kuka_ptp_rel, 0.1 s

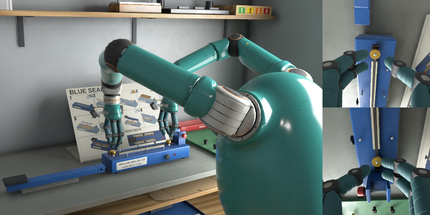R joints 118 49 -106 98 111 -67 82, 471 -100 110, 0 -1 -100, 95 -31 0, 16, tips 0 -18 144, 12 16 145, -12 16 145. L joints 121 43 -118 77 -55 65 25, 552 132 110, 0 0 -100, 95 -31 0, 26, tips 0 22 146, 12 -21 146, -12 -21 146. Torso joints 470. Base. Camera -426 1056 578, 61 -75 -24, -77 -64 2

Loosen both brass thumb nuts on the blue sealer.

R: GRIP(25.5)
